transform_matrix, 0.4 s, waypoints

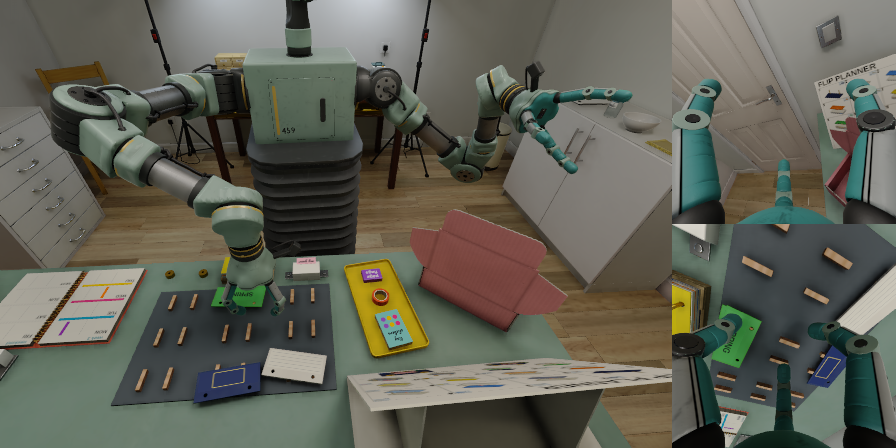R 500 -123 77, 2 0 -100, 99 -15 2, 76, tips 0 -60 146, 34 20 147, -34 20 147. L 438 488 393, 98 17 -7, 17 -98 7, 142, tips 0 82 147, 71 -41 147, -71 -41 147. Base. Camera 914 -15 627, -76 10 -64, 12 99 1
right matrix: 0.148 0.989 0.017 0.500 0.989 -0.149 0.004 -0.123 0.006 0.016 -1.000 0.077; gripper: 0.076; thumb: 0.000 -0.060 0.146; index: 0.034 0.020 0.147; middle: -0.034 0.020 0.147
left matrix: 0.058 0.173 0.983 0.438 0.086 -0.982 0.168 0.488 0.995 0.075 -0.072 0.393; gripper: 0.142; thumb: 0.000 0.082 0.147; index: 0.071 -0.041 0.147; middle: -0.071 -0.041 0.147
base: 0.000 0.000 0.000

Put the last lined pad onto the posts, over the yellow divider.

right matrix: 0.242 0.970 0.000 0.633 0.970 -0.242 -0.001 -0.066 -0.001 0.001 -1.000 0.056; middle: -0.034 0.019 0.147
left matrix: 0.058 0.173 0.983 0.438 0.085 -0.982 0.168 0.488 0.995 0.074 -0.072 0.394
